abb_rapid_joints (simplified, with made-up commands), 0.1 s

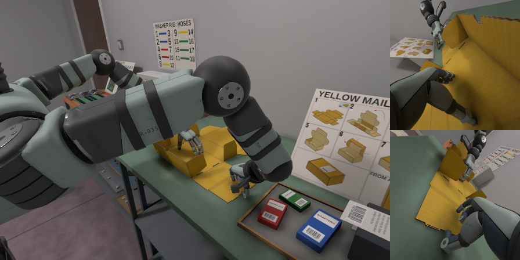R joints 113 26 -5 84 -45 -21 -74, 525 -225 853, 7 15 -99, 39 91 17, 31, tips 12 9 91, 13 69 92, 5 37 63, -8 34 55. L joints 110 10 18 78 -21 -24 -74, 557 56 862, 6 -4 -100, -18 98 -5, 81, tips 12 15 101, 17 -89 104, 3 -89 105, -10 -90 102. Torso joints 727. Base. Camera 79 -575 1317, 58 70 -41, 75 -66 -6
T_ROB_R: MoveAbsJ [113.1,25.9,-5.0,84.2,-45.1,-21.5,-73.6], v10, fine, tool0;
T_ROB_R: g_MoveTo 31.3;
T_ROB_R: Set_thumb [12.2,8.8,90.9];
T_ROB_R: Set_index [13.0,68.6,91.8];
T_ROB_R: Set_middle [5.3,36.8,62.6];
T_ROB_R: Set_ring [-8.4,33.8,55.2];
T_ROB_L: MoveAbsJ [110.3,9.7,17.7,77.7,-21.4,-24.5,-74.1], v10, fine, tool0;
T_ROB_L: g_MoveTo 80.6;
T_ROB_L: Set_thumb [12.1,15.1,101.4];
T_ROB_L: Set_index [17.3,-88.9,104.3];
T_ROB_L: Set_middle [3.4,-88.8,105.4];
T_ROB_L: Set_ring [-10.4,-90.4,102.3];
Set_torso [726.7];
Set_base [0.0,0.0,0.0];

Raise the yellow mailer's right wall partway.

T_ROB_R: MoveAbsJ [112.6,25.3,-4.4,83.6,-45.0,-21.6,-73.2], v30, fine, tool0;
T_ROB_R: g_MoveTo 30.7;
T_ROB_R: Set_thumb [13.1,10.0,90.7];
T_ROB_R: Set_index [13.0,68.8,91.8];
T_ROB_R: Set_middle [4.5,36.8,62.2];
T_ROB_R: Set_ring [-8.4,33.9,55.1];
T_ROB_L: MoveAbsJ [107.3,9.6,17.6,75.6,-21.6,-25.5,-74.6], v150, fine, tool0;
T_ROB_L: g_MoveTo 76.3;
T_ROB_L: Set_thumb [10.1,0.1,104.4];
T_ROB_L: Set_index [17.3,-88.8,104.4];
T_ROB_L: Set_middle [5.4,-83.8,107.4];
T_ROB_L: Set_ring [-10.4,-90.6,102.3];
Set_torso [725.4];
